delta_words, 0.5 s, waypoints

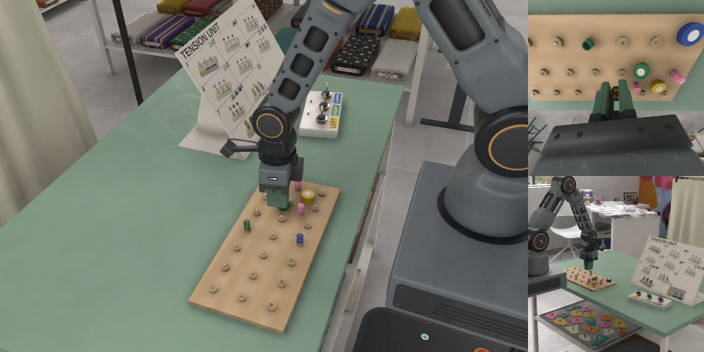R 2 616 686, -1 100 -1, 19 1 98, 12. Base. Camera 701, -3 63 77, 100 4 0

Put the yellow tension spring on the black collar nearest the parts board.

R right 62 up 29 away 182 tipaway 0 close 3 B500500500
